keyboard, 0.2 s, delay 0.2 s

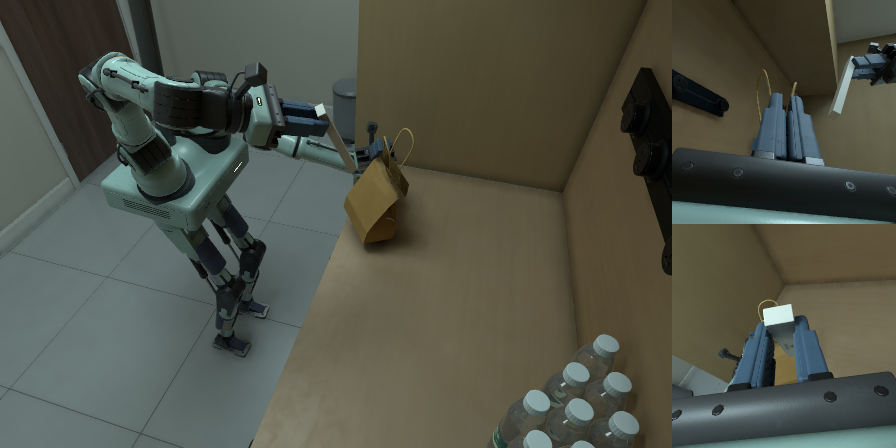R -32 391 669, 89 32 33, 25 26 -93, 22. L 106 570 869, 10 -75 -65, -98 4 -21, 6. Camera 801, 0 68 73, 100 0 0

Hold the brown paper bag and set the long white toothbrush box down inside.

R> x5 L> a2 f4 s2 i1 l2 x6
